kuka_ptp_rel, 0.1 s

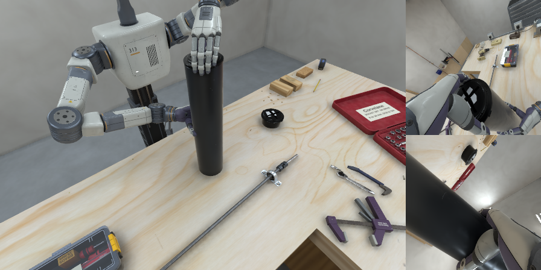R joints 80 36 -108 119 -36 -54 20, 577 1 251, 100 0 7, 0 100 -2, 96, tips 17 -13 122, 23 111 120, 5 110 124, -11 110 120, -27 109 99. L joints 127 25 -96 80 115 -64 12, 568 3 509, 4 -7 -100, -68 73 -8, 96, tips 16 13 122, 21 -116 117, 4 -115 123, -13 -112 119, -28 -106 101. Torso joints 811. Base. Camera 1048 -344 801, -58 39 -71, 61 79 -6

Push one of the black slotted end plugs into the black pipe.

R: PTP_REL {A1 0.01, A2 0.03, A3 -0.01, A4 0.08, A5 0.00, A6 -0.05, A7 -0.04}
R: GRIP(93.9)
R: SET_index({index_x -0.2, index_y -1.0, index_z 0.8})
R: SET_ring({ring_x -0.1, ring_y -1.0, ring_z 0.8})
R: SET_little({little_x 1.2, little_y 0.6, little_z -0.6})
L: PTP_REL {A1 -0.16, A2 0.08, A3 -0.07, A4 0.30, A5 -0.21, A6 0.26, A7 0.15}
L: SET_thumb({thumb_x 0.0, thumb_y 10.9, thumb_z -5.5})
L: SET_index({index_x 0.1, index_y -9.5, index_z -7.4})
L: SET_middle({middle_x 0.0, middle_y -9.6, middle_z -7.9})
L: SET_ring({ring_x 0.0, ring_y -11.4, ring_z -8.5})
L: SET_little({little_x 0.0, little_y -6.9, little_z -6.7})
